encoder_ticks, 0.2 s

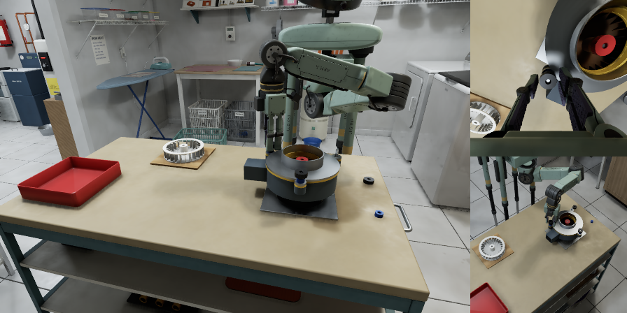R joints -36 107 67 103 68 107 165, 645 -146 145, 0 0 -100, 86 50 0, 37. Torso joints 619. Base. Camera 1411 -34 456, -87 -25 -42, -27 96 -3
1641,3260,2816,3224,2819,3265,3931,37,619,0,0,2048

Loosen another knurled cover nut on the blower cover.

1641,3260,2815,3225,2818,3265,3931,17,619,0,0,2048
